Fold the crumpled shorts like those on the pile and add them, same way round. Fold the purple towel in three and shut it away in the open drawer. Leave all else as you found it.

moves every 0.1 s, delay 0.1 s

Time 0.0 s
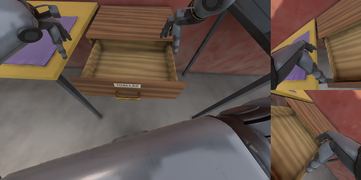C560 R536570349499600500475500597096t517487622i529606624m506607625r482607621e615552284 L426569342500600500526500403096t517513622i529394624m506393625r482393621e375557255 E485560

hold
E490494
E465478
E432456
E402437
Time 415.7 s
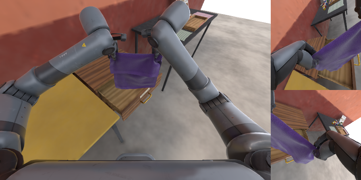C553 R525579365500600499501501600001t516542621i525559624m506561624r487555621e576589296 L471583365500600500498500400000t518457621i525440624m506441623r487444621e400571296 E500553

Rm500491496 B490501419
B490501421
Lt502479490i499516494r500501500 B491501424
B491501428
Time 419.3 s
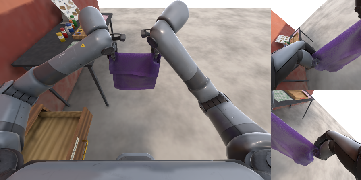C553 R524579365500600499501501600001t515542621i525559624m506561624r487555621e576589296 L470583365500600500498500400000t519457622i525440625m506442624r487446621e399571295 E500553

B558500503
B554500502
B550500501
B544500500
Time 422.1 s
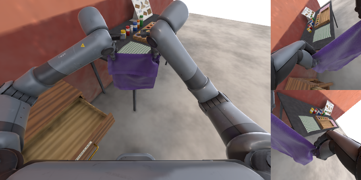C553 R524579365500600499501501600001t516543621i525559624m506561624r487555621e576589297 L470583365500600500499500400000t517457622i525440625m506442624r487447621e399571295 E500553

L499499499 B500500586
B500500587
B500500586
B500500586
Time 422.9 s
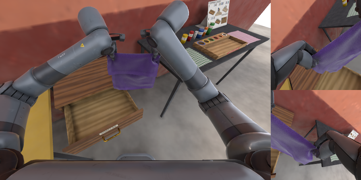C553 R524579365500600499501501600001t516543621i525559624m506561624r487555621e576589297 L469583365500600500499500400000t517457622i525440625m506441625r487447621e399571295 E500553

B500500573
B500500569
B500500565
L501500500 B500500559
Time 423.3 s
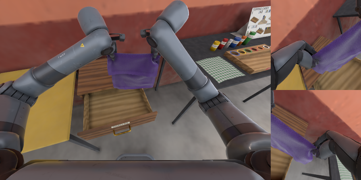C553 R524579365500600499501501600001t517543621i525559624m506561624r487555621e576589297 L469583365500600500499500400000t516457621i525440625m506441625r487447621e399571295 E500553

R501500500 B500500554
L502499500 B500500548
B500500543
B500500537
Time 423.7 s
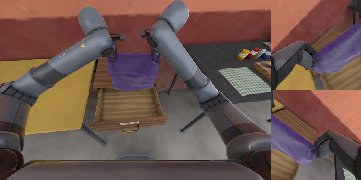C553 R524579365500600499501501600001t517543621i525559624m506561624r487555621e576589297 L470583365500600500499500400000t516457621i525441625m506441625r487447621e400571295 E500553

R501499499 B500500530
L501500499 B500500523
B500500517
R502500500 L502500500 B500500511
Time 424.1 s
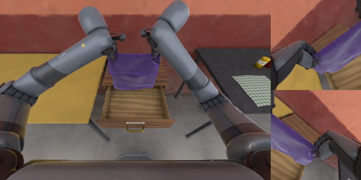C553 R524579365500600499501501600001t517543621i525559624m506561624r487555621e576589297 L470582365500600500499500400000t516457621i525441625m506441625r487447621e400571295 E500553

hold
hold
B500500500
hold
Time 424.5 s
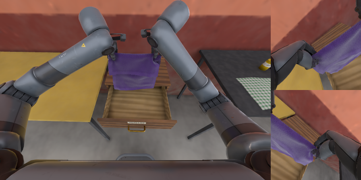C553 R524579365500600499501501600001t517543621i525559624m506561624r487555621e576589297 L470583365500600500499500400000t516457621i525441625m506441625r487447621e400571295 E500553

hold
hold
hold
hold
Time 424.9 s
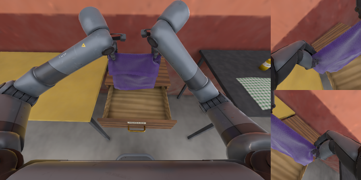C553 R524579365500600499501501600001t517543621i525559624m506561624r487555621e576589297 L470583365500600500499500400000t516457621i525441625m506441625r487447621e400571295 E500553

hold
hold
hold
hold
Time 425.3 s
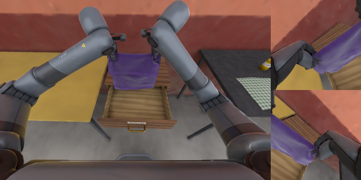C553 R524579365500600499501501600001t517543621i525559624m506561624r487555621e576589297 L470583365500600500499500400000t516457621i525441625m506441625r487447621e400571295 E500553

hold
hold
hold
hold
R501502496 L501503496
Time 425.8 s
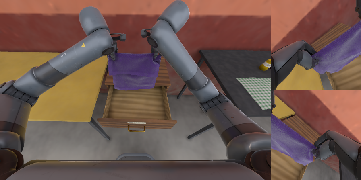C553 R524579365500600499501501600001t517543621i525559624m506561624r487555621e576589297 L470583365500600500499500400000t516457621i525441625m506441625r487447621e400571295 E500553

R502505492 L502505493
R503508489 L502507490
R503510488 L503509488
R503511486 L503511486
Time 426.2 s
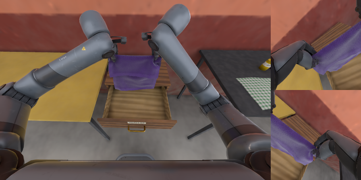C553 R525581362500600499501501600001t517543621i525559624m506561624r487555621e578591295 L471585363500600500499500400000t516457621i525441625m506441625r487447621e399573294 E500553

R504512484 L503512486
R504514483500501500500 L504513484500501500500
R505515482 L504515482
R505516480 L504517482
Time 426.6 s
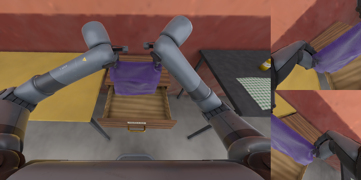C553 R526586356500600499501501600001t517543621i525559624m506561624r487555621e580596289 L472590357500600500498500400000t516457621i525441625m506441625r487447621e397576291 E500553

R504517480 L504518482
R504518481 L504518482
R504519482500501500500 L504518483
R504519483 L503518484500501500500
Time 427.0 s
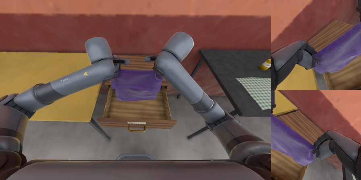C553 R528593348500600500502500600001t517543621i525559624m506561624r487555621e584602281 L474597349500600500498500400000t516457621i525441625m506441625r487447621e395580287 E500553

R503518485 L503519486
R503517487 L503518488
R502518488 L502518489
R502518490500501500500 L501518491
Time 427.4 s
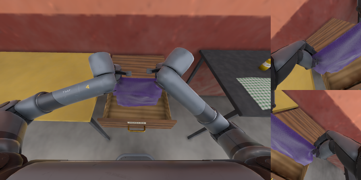C553 R530601341500600500503500600001t517543621i525559624m506561624r487555621e588606273 L475605343499600500497500400000t516457621i525441625m506441625r487447621e394584284 E500553

R501518492 L501517492500501500500
R501518493 L501518493
R500518494 L500518494e496503493
R500519494 L500519495
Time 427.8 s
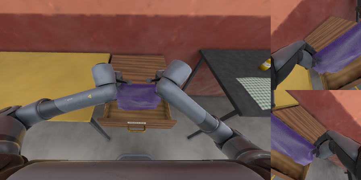C553 R530609337500600500504500600001t517543621i525559624m506561624r487555621e590609265 L476613339499600500496500400000t516457621i525441625m506441625r487447621e393587280 E500553

R500519494 L500518495
R500518495 L500518495
R500518495 L499518495
R500517496 L499517496
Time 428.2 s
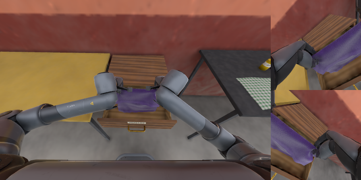C553 R530617335500600500504500600001t517543621i525559624m506561624r487555621e592610259 L476621337499600500496500400000t516457621i525441625m506441625r487447621e392588277 E500553

R500516497 L499516497
R500515498 L500514498
R500513499 L500513498
R500511500 L500512500
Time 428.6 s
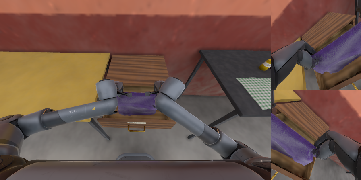C553 R530624334500600500504500600001t517543621i525559624m506561624r487555621e593611255 L476628336499600500496500400000t516457621i525441625m506441625r487447621e392591274 E500553

R500510501 L500510502500500499500
R500509503e503498499 L500509504
R500508505 L499508505
R500507507 L500507506
